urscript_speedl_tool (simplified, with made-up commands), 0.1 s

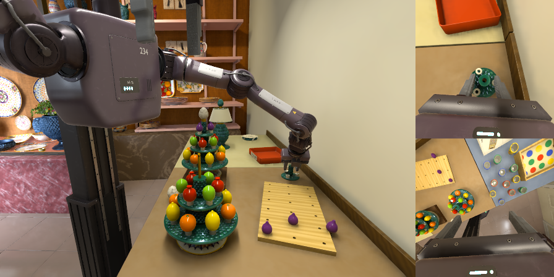R -46 -62 315, 0 100 0, -40 0 -92, 110. L 385 383 908, 12 82 56, 98 0 -21, 42. Base. Camera 1290, -1 25 97, 100 2 0

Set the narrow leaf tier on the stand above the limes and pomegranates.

right: speedl(in_tool([0.000, 0.000, 0.000, 0.00, 0.00, 0.00]), a=5)
right: rq_move(0)
left: speedl(in_tool([0.000, 0.000, 0.000, -0.02, -0.01, -0.02]), a=5)
left: rq_move(157)
set_base([0.000, 0.000, 0.00])
